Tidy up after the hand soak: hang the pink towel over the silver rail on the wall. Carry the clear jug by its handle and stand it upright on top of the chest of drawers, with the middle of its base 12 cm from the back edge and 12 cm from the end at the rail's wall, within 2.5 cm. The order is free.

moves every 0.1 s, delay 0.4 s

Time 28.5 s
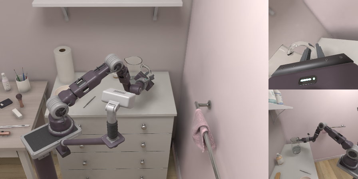C538 R533767626540525588571553453023e477698548

R538501528503512503500
R531505526503510503500
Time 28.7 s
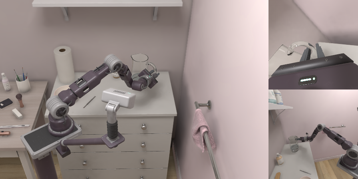C538 R542767631547526584565553447023e476702552

R520509519503507503500
R510513510
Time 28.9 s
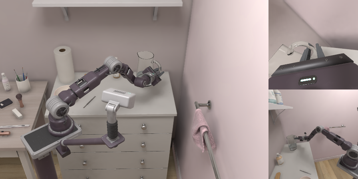C538 R550768636554526580561554441023e475708557

R504512503
R501509500
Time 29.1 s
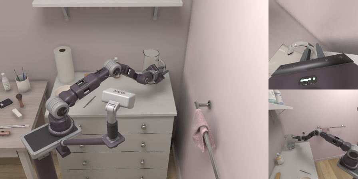C538 R555769640559526577557554438023e474713559

R501504500
R500503500504500503500
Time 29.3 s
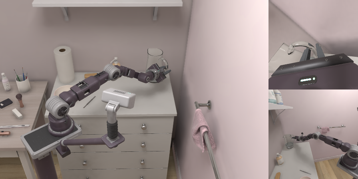C538 R559772644562527574554554435024e473722563

R500501500
R499499500504501503500
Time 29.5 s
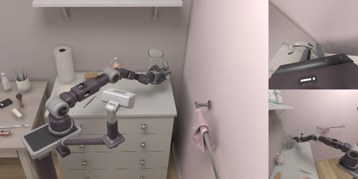C538 R559775644562527574554554435024e473727563

R499498500
hold
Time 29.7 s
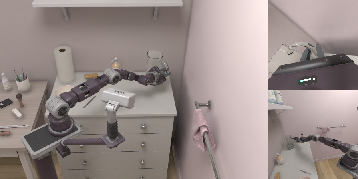C538 R560776644562526574554554436024e473729563

hold
R500500500501500500522
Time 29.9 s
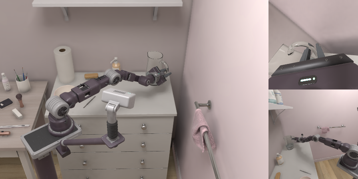C538 R560777644562526574554555436024e473730563

hold
hold
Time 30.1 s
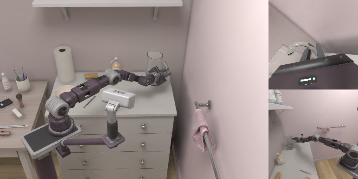C538 R559777644562525574554555436024e473730563

hold
hold
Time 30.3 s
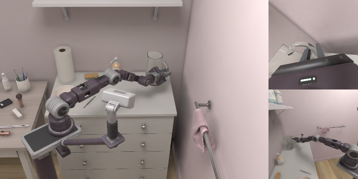C538 R560776644562525574554555436024e473730563

hold
R498501498
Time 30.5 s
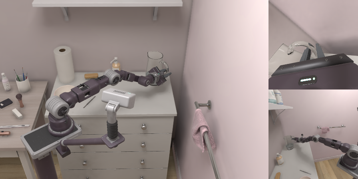C538 R560776644563524574555554436037e473730563

R495499495
R490497488
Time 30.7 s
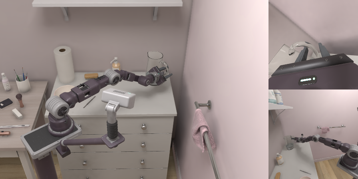C538 R560776644562524574554555436046e473730563

R484495480
R479492474
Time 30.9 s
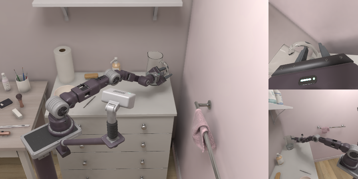C538 R559776644562525574554556437046e473729563

R476490470e495457494
R475490469e494461493
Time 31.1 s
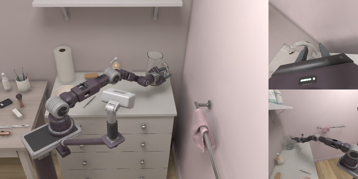C538 R558776642562525574554556437046e473725563

R476490470e495466493
R480492476e496475493
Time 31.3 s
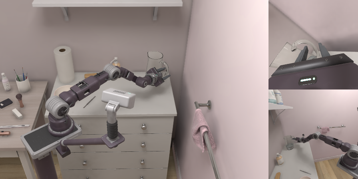C538 R555775639562525574554556437046e473721563

R486495483e497483495
R492498491
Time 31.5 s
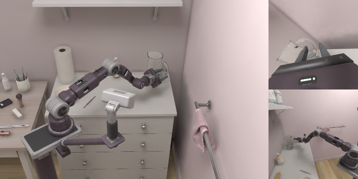C538 R550773633562525574554556437046e472713561

R497499496
hold
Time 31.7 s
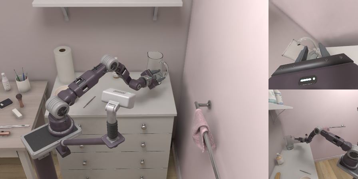C538 R545771627562525574554556437046e471706560

hold
hold
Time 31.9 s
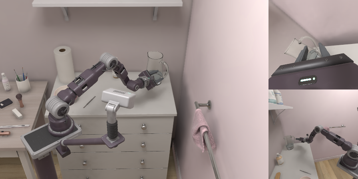C538 R543770624562525574554556437046e470701559

hold
hold
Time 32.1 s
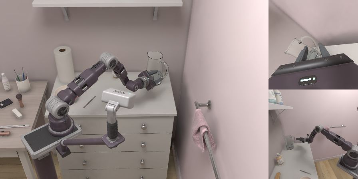C538 R542770623562525574554556437046e470701558

hold
hold
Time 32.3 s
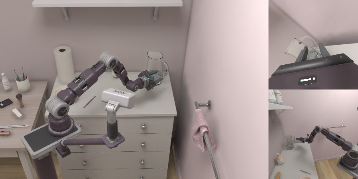C538 R542770623562525574554556437046e470701558

hold
hold
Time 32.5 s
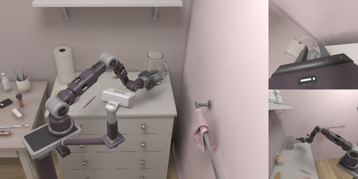C538 R542770623562525574554556437046e470701558

hold
hold
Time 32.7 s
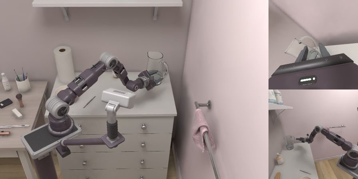C538 R542770624562525574554556437046e470701558

hold
hold
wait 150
done
